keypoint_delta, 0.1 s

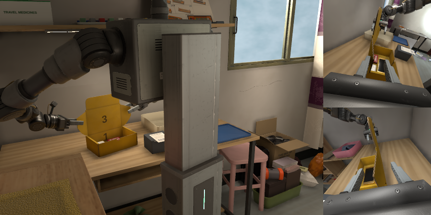R -220 419 1472, -75 26 -61, -63 1 78, 74. L -437 422 1275, 73 26 63, 65 -1 -76, 38. Base. Camera 593, -1 27 96, 100 3 0

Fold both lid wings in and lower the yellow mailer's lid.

R519502514497503503498498504 L484501497502502493506499495
